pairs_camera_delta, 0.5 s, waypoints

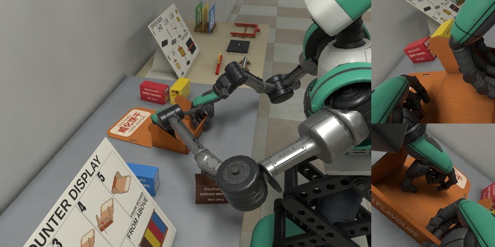R 59 4 1178, 1 86 50, -96 -13 25, 12, tips 18 38 124, 23 66 126, 4 65 128, -13 61 122, -26 60 109. L -54 28 1180, 4 65 76, 33 71 -63, 31, tips 16 -15 108, 16 -77 108, 6 -44 74, -10 -41 66, -21 -39 60. Base. Camera 683, -1 -83 -55

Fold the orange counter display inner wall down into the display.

R: position x=-4 y=+14 z=+11 rotation rx=-1.7 ry=+2.8 rz=-3.7 grip=+6 thumb thumb_x=+0 thumb_y=-4 thumb_z=+0 index index_x=+0 index_y=+3 index_z=+0 middle middle_x=+0 middle_y=+3 middle_z=+0 ring ring_x=+0 ring_y=+4 ring_z=+0 little little_x=+0 little_y=+2 little_z=+0 | L: position x=+3 y=+16 z=+9 rotation rx=+0.8 ry=+0.2 rz=-0.1 grip=+7 thumb thumb_x=+0 thumb_y=+8 thumb_z=-1 index index_x=+0 index_y=+0 index_z=+0 middle middle_x=+0 middle_y=+0 middle_z=+0 little little_x=+0 little_y=+0 little_z=+0 | base forward=+0 left=+0 turn_left=+0.0
